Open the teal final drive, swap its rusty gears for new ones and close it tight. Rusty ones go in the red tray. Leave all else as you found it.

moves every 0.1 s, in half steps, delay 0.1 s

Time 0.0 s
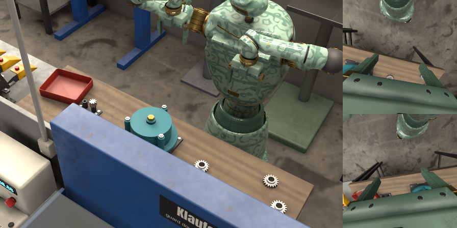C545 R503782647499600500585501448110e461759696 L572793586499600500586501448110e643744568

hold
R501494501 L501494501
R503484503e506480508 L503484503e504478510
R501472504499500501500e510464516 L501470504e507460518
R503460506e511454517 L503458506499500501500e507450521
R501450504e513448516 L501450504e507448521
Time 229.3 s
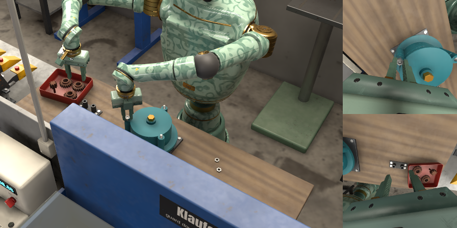C545 R409797598500600500402500519048e406743670 L460812560499600501599501517016e530736549

L500504500500602500500
L500504500500606500500
L502504499500606500500
L502504499500608500500
L502504499500608500500
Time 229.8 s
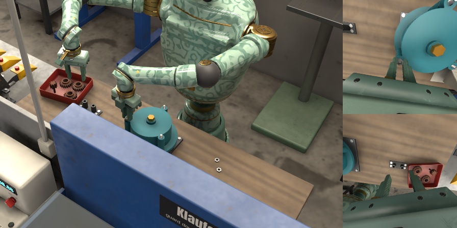C545 R409797598500600500402500519048e406743670 L460812560499600501571501430016e531743546

L502504499500606500500
L502504499500606500500
L502504499498606501500
L502504499498606501500
L502504499500608500500
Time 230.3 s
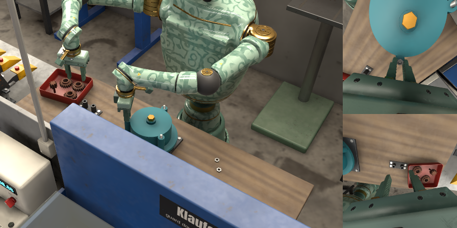C545 R409797598500600500402500519048e406743670 L460812560498600501479500402016e532751545

L502504499500608500500
L502504499498606501500
L502504499498606501500
L502504499499606498500
L502504499497608499500
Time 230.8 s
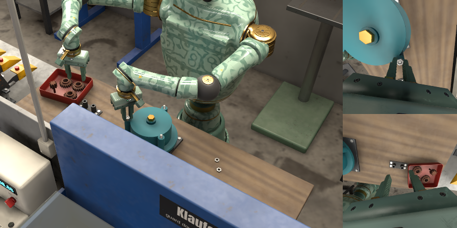C545 R409797598500600500402500519048e406743670 L460812560498600501406499465016e532758545

L500504500498608501500
L499504498500606500500
L499504498500606500500
L499506498498606501500
L499506498498608501500
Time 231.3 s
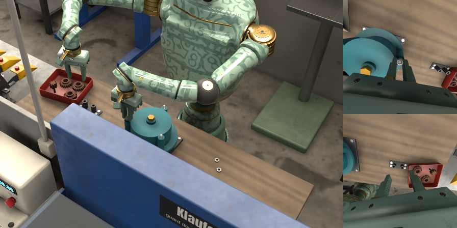C545 R409797598500600500402500519048e406743670 L460812560499600501420498560016e532764547

L499506498500608500500
L499506498500606500500
L499506498498606501500
L499506498498606501500
L497506499498606501500
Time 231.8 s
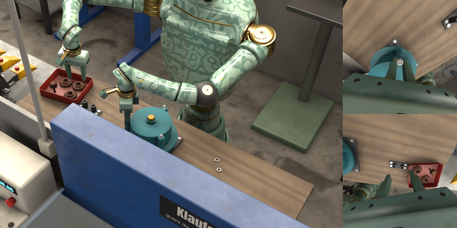C545 R409797598500600500402500519048e406743670 L460812560499600501507499600016e532770549

L498506501498600501510
L498506501500564500500
hold
L500498500
L503498501498492501500
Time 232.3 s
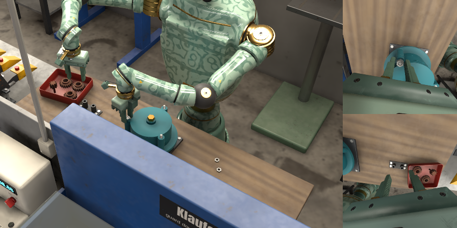C545 R408797598500600500402500519048e406743670 L460813560499600502561499580026e531773551

L502498499498456501500
L500500500500416500500
L500498500500398500500
L503498501501394502500
L503498501501394502500
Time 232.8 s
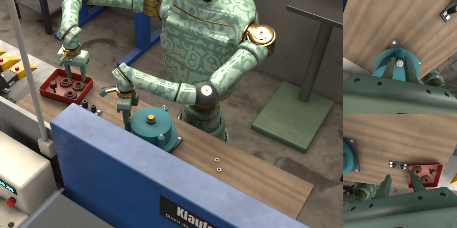C545 R409797598500600500402500519048e406743670 L460813560499600501502499600026e531770549

L502500499502394499500
L500498500502394499500
L501498502500394500500
L501500502500394500500
L502500499500394500500
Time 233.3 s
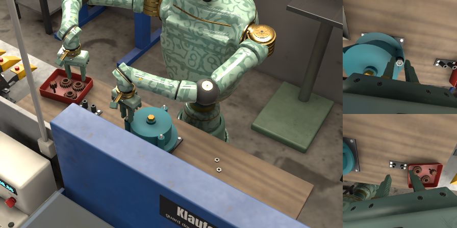C545 R409797598500600500402500519048e406743670 L460813560499600501417498555026e532764547

L502498499500394500500
L500498500501394502500
L501498502501394502500
L501498502500394500500
L501498502500394500500
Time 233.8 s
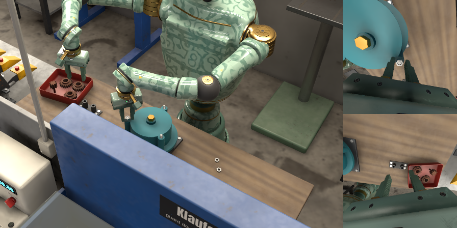C545 R409797598500600500402500519048e406743670 L460813560498600501409499459026e532758545

L501500502500394500500
L501498502502394499500
L500498500503394501500
L502498499501394502500
L502498499500394500500
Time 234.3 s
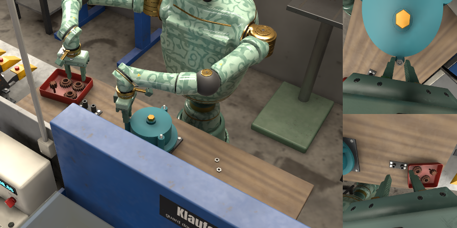C545 R409797598500600500402500519048e406743670 L460813560499600501486501401026e532752545

L501500502500394500500
L501500502500394500500
L503498501502394499500
L503498501502394499500
L500498500500394500500
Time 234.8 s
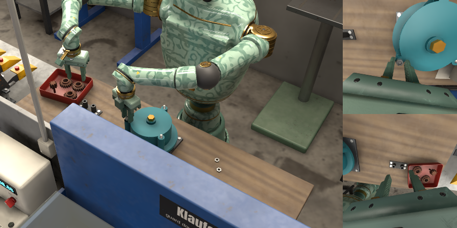C545 R409797598500600500402500519048e406743670 L460813560499600501577501436026e531745546

L500498500500402500500
L501498502500440500500
L501498502500480500500
hold
L500500500501500502474
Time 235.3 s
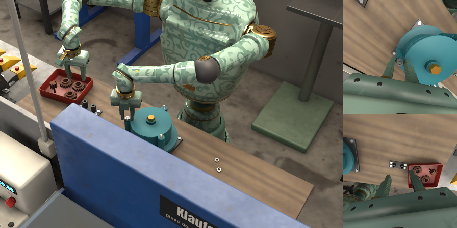C545 R409797598500600500402500519048e406743670 L460813560499600501599501487026e530740547

hold
hold
hold
hold
hold
L500498500498544501500
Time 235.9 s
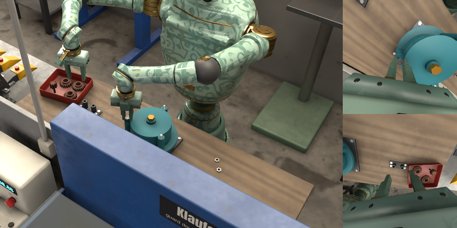C545 R409797598500600500402500519048e406743670 L460813560499600501599501487016e530740547

L500500500498590501500
L500500500500606500500
L502500499500606500500
L502500499498606501500
L502500499498606501500
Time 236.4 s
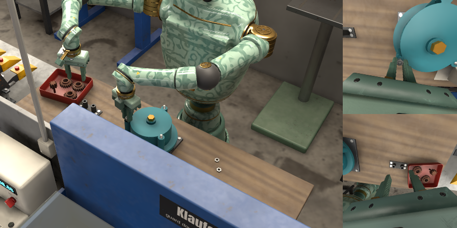C545 R409797598500600500402500519048e406743670 L460813560499600501565502424016e531746545

L502500499500606500500
L502500499500606500500
L502500499498606501500e502518499
L502500499498606501500
L502500499498606501500
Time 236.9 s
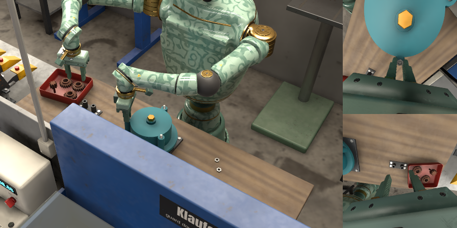C545 R409797598500600500402500519048e406743670 L460813560499600501470501404016e532753545

L502500499498606501500
L502500499498606501500
L502500499497606499500
L502500499498606501500
L499500498498606501500
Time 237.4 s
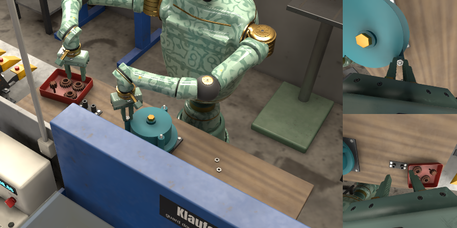C545 R409797598500600500402500519048e406743670 L460813560499600501404499474016e532759545

L499500498498606501500
L499500498498606501500
L499500498498606501500
L499500498498606501500
L499500498498606501500
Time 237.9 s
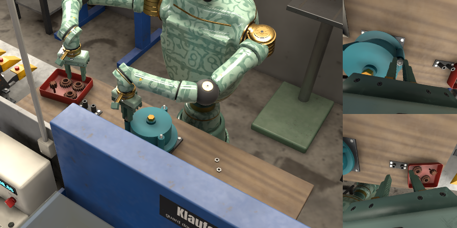C545 R409797598500600500402500519048e406743670 L460813560499600501426498567016e532765547

L499500498498606501500
L499500498498606501500
L497500499498606501500
L497500499498606501500
L497500499498598501510
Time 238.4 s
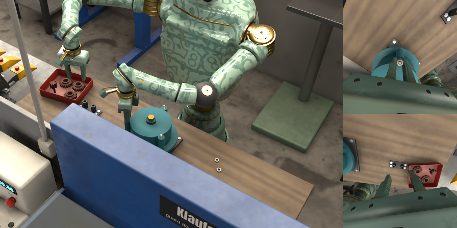C545 R409797598500600500402500519048e406743670 L460813560499600501518499598016e532771549

L498500501500560500500
L498500501500522500500
hold
L501498502499492503500
L501500502501454502500
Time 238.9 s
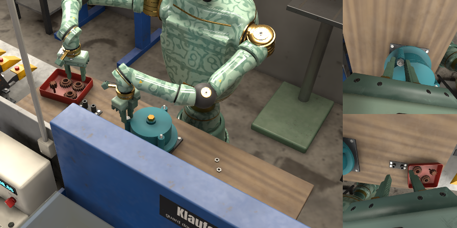C545 R409797598500600500402500519048e406743670 L460813560499600501561500579026e531773551

L501500502500414500500
L500498500500398500500
L501498502501394502500
L503498501501394502500
L503500501502394499500
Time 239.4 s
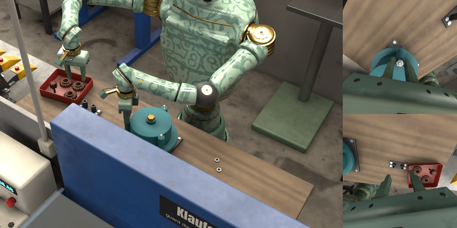C545 R409797598500600500402500519048e406743670 L460813560498600501492499600026e532769549

L500498500502394499500
L500498500500394500500
L500498500500394500500
L503498501500394500500
L503500501500394500500
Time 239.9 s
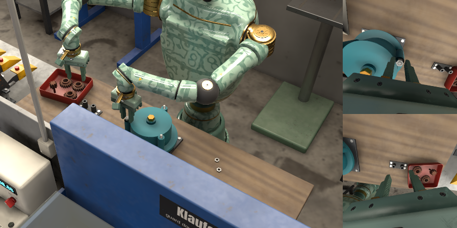C545 R409797598500600500402500519048e406743670 L460813560499600501411498546026e532763547

L500498500501394502500
L500498500501394502500
L501498502500394500500
L501498502502394499500
L501498502502394499500
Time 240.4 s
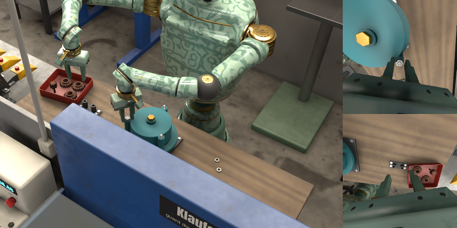C545 R409797598500600500402500519048e406743670 L460813560498600500414499450026e532757545

L501498502500394500500
L500500500500394500500
L501500502500394500500
L503498501500394500500
L503498501501394502500
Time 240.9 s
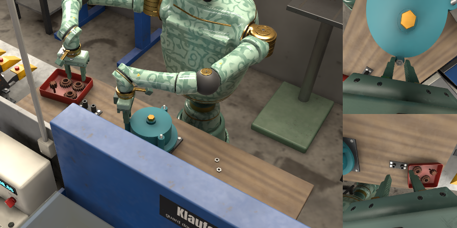C545 R409797598500600500402500519048e406743670 L460813560499600500497500400026e531750545

L502498499501394502500
L500498500500394500500
L501498502502394499500
L500498500502394499500
L500498500500402500500
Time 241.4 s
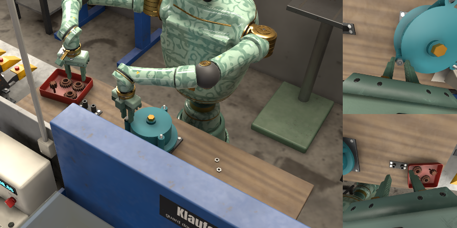C545 R409797598500600500402500519048e406743670 L460813560499600501583501444026e531743546

L501500502500440500500
L503500501500480500500
hold
L500498500500500500474
hold
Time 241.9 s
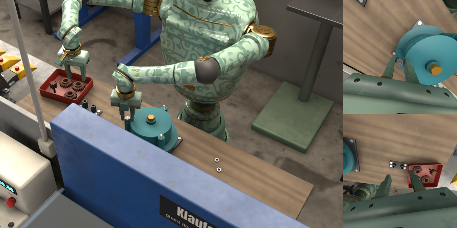C545 R409797598500600500402500519048e406743670 L460813560499600501599501488026e530740547

hold
hold
hold
hold
L501498502500546500500
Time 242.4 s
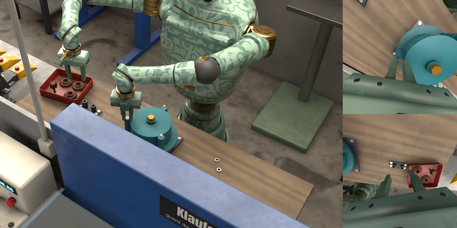C545 R409797598500600500402500519048e406743670 L460813560499600501599501488016e530740547

L501500502500590500500
L501500502501604502500
L501500502501606502500
L503500501500606500500
L503500501500606500500
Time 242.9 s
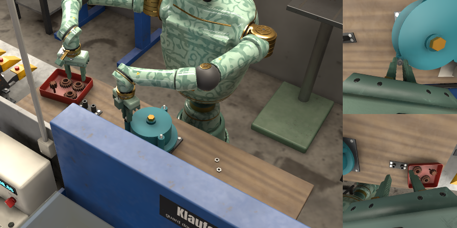C545 R409797598500600500402500519048e406743670 L460813560499600501557501418016e531746546

L503500501500606500500
L502500499500606500500
L502500499500606500500
L502500499498606501500
L502500499498606501500
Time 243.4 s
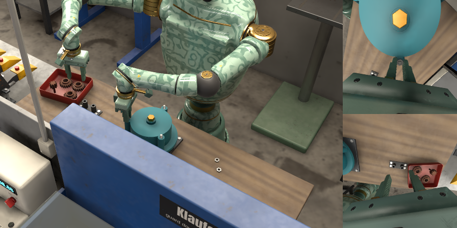C545 R409797598500600500402500519048e406743670 L460813560499600501461501408016e532754545

L502500499500606500500
L502500499498606501500
L502500499498606501500
L501500497498606501500
L501500497498606501500
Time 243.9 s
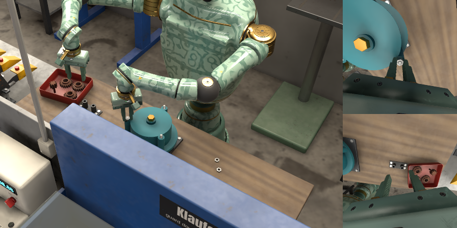C545 R409797598500600500402500519048e406743670 L460813560499600501401499484016e532761546

L501500497498606501500
L499500498498606501500
L499500498498606501500
L499500498498606501500
L499500498498606501500
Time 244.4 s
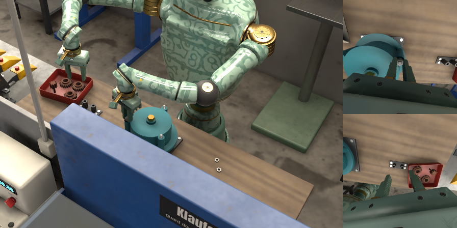C545 R409797598500600500402500519048e406743670 L460813560499600501433498575016e532766547

L499500498498606501500
L499500498498606501500
L497500499498606501500
L497500499498606501500
L497500499500598500510
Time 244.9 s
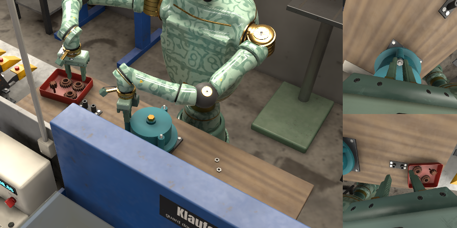C545 R409797598500600500402500519048e406743670 L460813560499600501527499596016e532771550

L498500501500560500500
L498500501498522501500
hold
L501498502501492502500
L501500502501454502500
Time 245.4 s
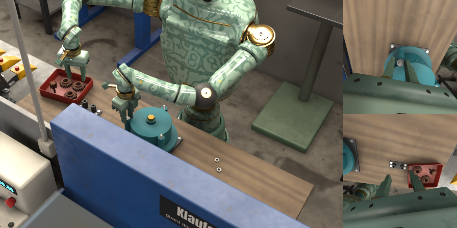C545 R409797598500600500402500519048e406743670 L460814560499600501560500580026e531773551

L500500500500414500500
L500498500500396500500
L502498499500394500500
L503498501501394502500
L501498502501394502500
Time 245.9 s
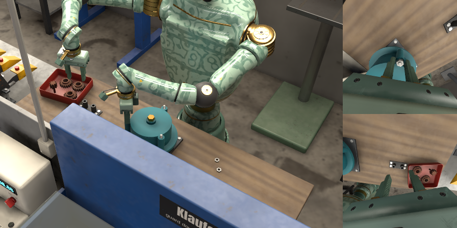C545 R409797598500600500402500519048e406743670 L460814560499600501482499598026e532770549

L501498502500394500500
L501500502502394499500
L500500500501394502500
L502498499500394500500
L502498499500394500500
